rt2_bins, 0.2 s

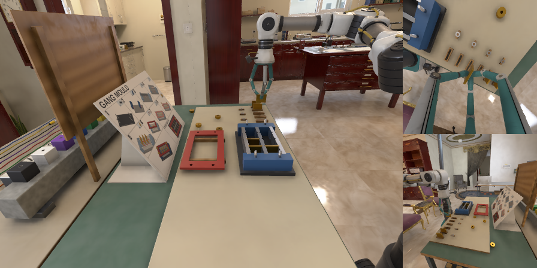R 246 -619 120, 0 0 -100, -22 -98 0, 1, tips 0 -10 199, 5 4 198, -3 4 199. Base. Camera 605 230 417, -8 -88 -47, -99 12 -6

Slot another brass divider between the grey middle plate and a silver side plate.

0 138 162 132 128 128 128 239 128 128 128 128 128 128 128 128 128 128 128 128
